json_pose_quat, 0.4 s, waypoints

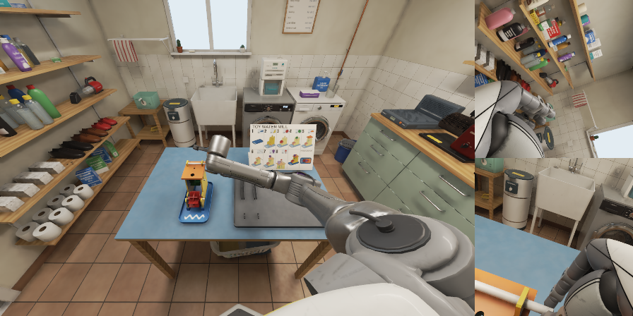R 732 -166 1029, 16 28 -95, 87 -49 0, 0, tips 17 40 134, 18 61 136, 7 48 70, -11 46 62. L 508 353 1468, 69 -71 16, -72 -64 26, 104, tips 9 10 133, 25 -112 135, 6 -113 135, -11 -113 131. Base. Head -26 41. Camera 131 -35 1579, 68 -33 -65, -43 -90 0
{"right": {"position": [0.732, -0.166, 1.029], "rotation": [0.084, -0.851, -0.499, -0.142], "gripper": 0.000, "thumb": [0.017, 0.040, 0.134], "index": [0.018, 0.061, 0.136], "middle": [0.007, 0.048, 0.070], "ring": [-0.011, 0.046, 0.062]}, "left": {"position": [0.508, 0.353, 1.468], "rotation": [0.387, 0.625, -0.170, 0.656], "gripper": 0.104, "thumb": [0.009, 0.010, 0.133], "index": [0.025, -0.112, 0.135], "middle": [0.006, -0.113, 0.135], "ring": [-0.011, -0.113, 0.131]}, "base": [0.000, 0.000, 0.000], "head": [-0.448, 0.710]}

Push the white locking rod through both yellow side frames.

{"right": {"position": [0.734, -0.161, 1.029], "thumb": [0.019, 0.047, 0.132], "index": [0.019, 0.052, 0.133]}, "head": [-0.445, 0.711]}
